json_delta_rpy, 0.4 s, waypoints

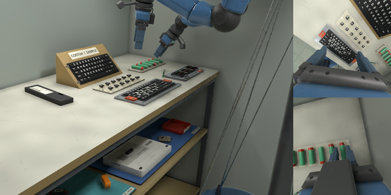R 603 -403 52, 54 -6 -84, -12 -99 0, 26. L 503 132 205, 12 -4 -99, 43 -90 9, 94. Base. Camera -15 1369 443, 33 -89 -32, -93 -37 7

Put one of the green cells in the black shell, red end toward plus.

{"right": {"position": {"x": 5.5, "y": 0.0, "z": -21.9}}, "base": {"forward": 0.0, "left": -0.1, "turn_left": 0.0}}
